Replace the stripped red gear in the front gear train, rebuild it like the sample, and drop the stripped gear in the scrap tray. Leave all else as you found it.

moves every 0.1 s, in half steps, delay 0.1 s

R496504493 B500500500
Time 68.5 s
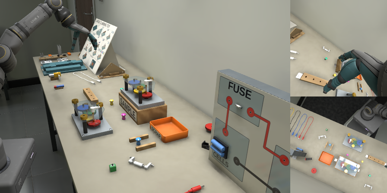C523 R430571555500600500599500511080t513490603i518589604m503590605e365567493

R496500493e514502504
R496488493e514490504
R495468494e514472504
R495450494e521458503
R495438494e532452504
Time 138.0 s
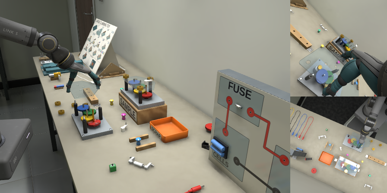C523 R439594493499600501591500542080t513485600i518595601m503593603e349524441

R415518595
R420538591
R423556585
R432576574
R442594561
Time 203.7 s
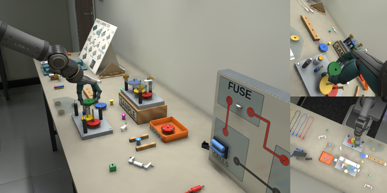C523 R446605486500600500573500568040t513511605i518565606m503564605e367525431

R500536497
R499544498
R497546497
R497540497
R500532497
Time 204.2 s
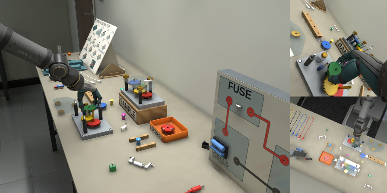C523 R445614486500600501573500568040t513511605i518565606m503564605e371527430

R499522498
hold
hold
hold
Rt502512498i499492498
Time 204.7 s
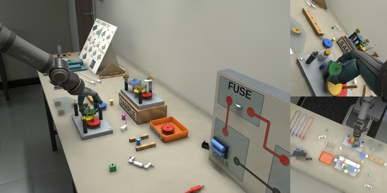C523 R445616486500600501573500568040t513511605i518565606m503564605e373527431

R500502497t501509499i499494499m500497500
Rt500503500i500498500m500499500
Rt499500500i500501500m500501500
Rt500499500i501501500m500501500
Rt500498500i500502500m500502500
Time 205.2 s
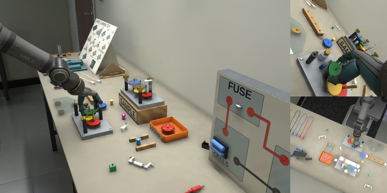C523 R446616486500600501573500568043t513510605i518566606m503565605e373527431

Rt500498500i500503500m500503500
Rt500494500i500507500m500507500
Rt500492500i500507500m500508500
Rm500506500
Rt499498500
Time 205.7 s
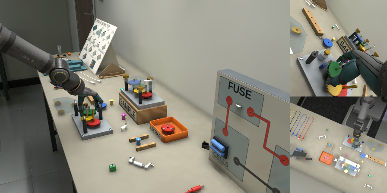C523 R446616486500600501573500568056t513504605i518573606m503572605e373527431

R499498498t499501500
R499480498t500503500
R500458500500502500500
R501438510500512500500
R504434526500526500500
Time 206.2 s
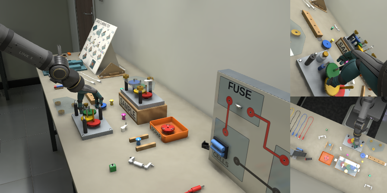C523 R446612487500600501574500568057t513504605i518574606m503574605e371527431

R506454556498544501500
R512478585498556501500
R516506608500566500500
R520526621500572497500
R516544616500570497500
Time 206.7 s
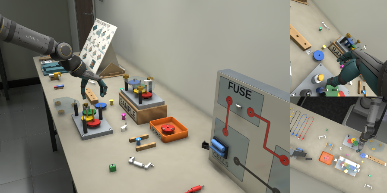C523 R448606501498600500592502539057t513504605i518574606m503574605e370527439

R513558600499564496500
R509558569500548497500
R504548539500532497500
R502532514502518499500
hold
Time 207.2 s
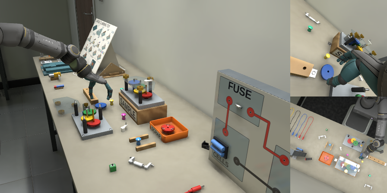C523 R451616518500600500600500502057t513505605i518574606m503574605e376539459

hold
hold
R497504497
R497516497
R497528497
R499536498
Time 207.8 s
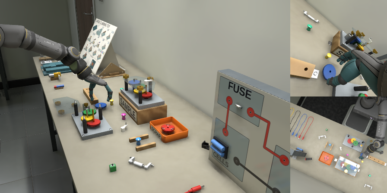C523 R451618519500600500600500499057t513505605i518574606m503574605e377540461

R499534498t500501500i500498500m500498500
R499526498i499499500m500499500
R499520498t500506500i499496500m500498500
Rt500499500i499500500m500499500
R500506497t500503500i500497500m500498500
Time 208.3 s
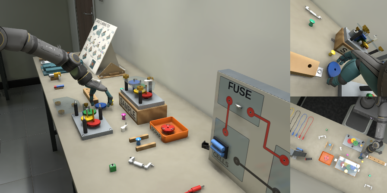C523 R450624519500600500600500500054t513506605i518572606m503573605e377542463

Rt500499500i500501500m500499500
Rt500501500i501498500m500497500
Rt500503500i500496500m500495500
Rm500495500
Rt500503500i500495500m500495500
Rt500504500i500495500m500495500
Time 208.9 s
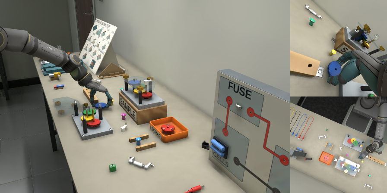C523 R451625519500600500600500500046t513509605i518568606m503568605e377542463

Ri500495500m500495500
Rt500499500i500500499m500495500
Rt500503499i500498499m500499499
Rt500508499i500496499m500499499
Rt500513498i500493499m500498499
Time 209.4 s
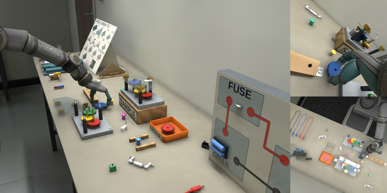C523 R451625519500600500600500500042t513509605i518565605m503563605e378542463

R497498497t500511499
R497482497t500511499i500491499m500495499
R497464497
R500440497500498500500
R498424494500494500500t501512499
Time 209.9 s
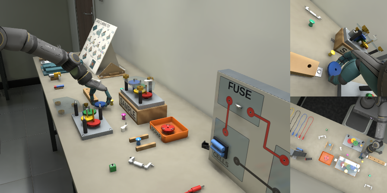C523 R450622519500600500600500500040t513511604i518564605m503563605e377541463

R490414477500484500500
R481414453500474500500
R471428427500464500500
R465448414500460500500
R461472406500456500500
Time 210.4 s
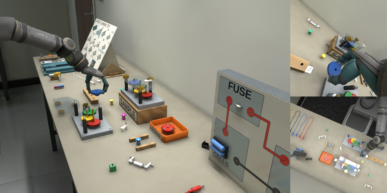C523 R448605513500600500599500512040t513510604i518564605m503563605e372533452

R460488405500458500500
R464502412500460500500
R470510426498464501500
R480516449498472501500
R488516468500480500500
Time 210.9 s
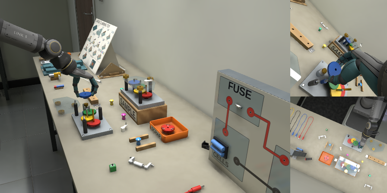C523 R440602495500600500591500541040t513510604i518564605m503563605e361525435

R494512484500488500500
hold
hold
hold
hold
